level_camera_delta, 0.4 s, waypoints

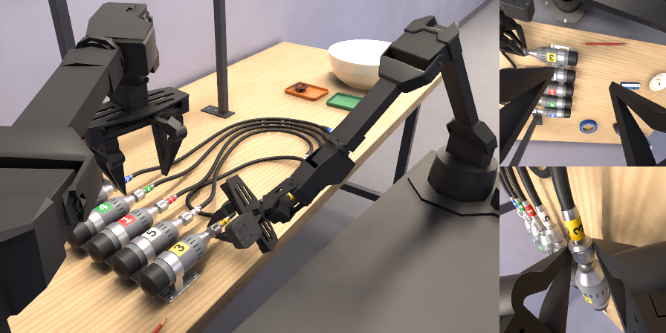R -71 565 680, -76 61 22, 52 78 -34, 24. L -147 329 509, -4 100 -2, -66 -4 -75, 66. Camera 613, 0 53 85, 100 0 0

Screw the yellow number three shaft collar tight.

R499499501477498467495 L500500500500500500500
